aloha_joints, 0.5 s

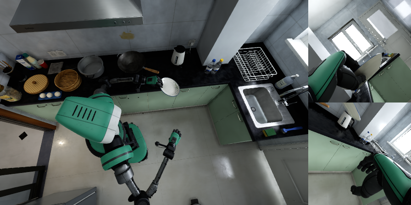R joints 4 71 -1 128 73 -43 0, 467 -217 556, 27 20 -94, 76 56 34, 50, tips 15 14 125, 21 79 125, 4 79 125, -13 80 122, -27 82 109. L joints 26 60 -12 124 58 -29 8, 548 176 693, 65 -37 -66, -54 39 -75, 0, tips 17 -36 123, 21 -50 125, 5 -47 124, -13 -46 122, -28 -48 109. Torso joints 267. Base. Camera 236 -292 1617, 19 35 -92, 90 -44 1
[0.450, 1.040, -0.210, 2.164, 1.019, -0.506, 0.141, 0.00, 0.017, -0.036, 0.123, 0.021, -0.050, 0.125, 0.005, -0.047, 0.124, -0.013, -0.046, 0.122, -0.028, -0.048, 0.109, 0.063, 1.237, -0.012, 2.233, 1.275, -0.744, -0.004, 0.52, 0.015, 0.014, 0.125, 0.021, 0.079, 0.125, 0.004, 0.079, 0.125, -0.013, 0.080, 0.122, -0.027, 0.082, 0.109, 0.267, 0.000, 0.000, 0.000]

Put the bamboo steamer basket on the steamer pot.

[0.447, 1.036, -0.208, 2.165, 1.014, -0.500, 0.141, 0.00, 0.018, -0.072, 0.103, 0.019, -0.030, 0.115, 0.005, -0.040, 0.120, -0.012, -0.045, 0.121, -0.027, -0.048, 0.109, 0.062, 1.237, -0.011, 2.232, 1.278, -0.743, -0.007, 0.52, 0.015, 0.014, 0.125, 0.021, 0.078, 0.125, 0.004, 0.080, 0.125, -0.013, 0.080, 0.122, -0.027, 0.081, 0.109, 0.267, -0.099, 0.032, 0.000]
